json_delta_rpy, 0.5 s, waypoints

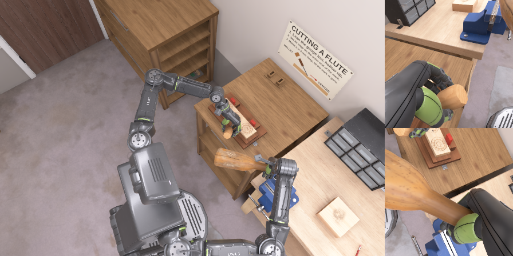R 502 -63 1065, -34 -22 -91, 61 69 -39, 0, tips 13 52 118, 20 40 121, 5 35 118, -11 44 118, -29 47 108. L 459 207 993, -33 -34 -88, -83 55 9, 30, tips 0 -23 122, 22 -67 125, 5 -70 125, -13 -71 122, -28 -66 109. Base. Camera 107 -254 2278, 14 39 -91, 93 -37 -2

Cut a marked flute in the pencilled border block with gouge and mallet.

{"right": {"position": {"x": -0.2, "y": 0.6, "z": 2.0}, "rotation": {"roll": 1.0, "pitch": 1.0, "yaw": 0.0}, "thumb": {"thumb_x": 3.9, "thumb_y": 24.9, "thumb_z": -14.9}, "index": {"index_x": -3.1, "index_y": -20.3, "index_z": -13.2}, "middle": {"middle_x": -0.6, "middle_y": -0.3, "middle_z": 0.2}, "ring": {"ring_x": -0.4, "ring_y": -0.5, "ring_z": 0.3}, "little": {"little_x": 0.2, "little_y": -0.3, "little_z": -0.1}}, "left": {"position": {"x": 0.4, "y": 0.9, "z": -3.5}, "rotation": {"roll": -0.1, "pitch": 0.1, "yaw": 0.3}, "grip": 0.16, "thumb": {"thumb_x": 11.2, "thumb_y": -39.9, "thumb_z": -15.3}, "index": {"index_x": -1.7, "index_y": 19.5, "index_z": -6.8}, "middle": {"middle_x": 0.0, "middle_y": 13.6, "middle_z": -5.0}, "ring": {"ring_x": 0.8, "ring_y": 9.1, "ring_z": -1.9}, "little": {"little_x": 0.1, "little_y": 0.1, "little_z": 0.0}}, "base": {"forward": 0.1, "left": 0.2, "turn_left": 0.0}}
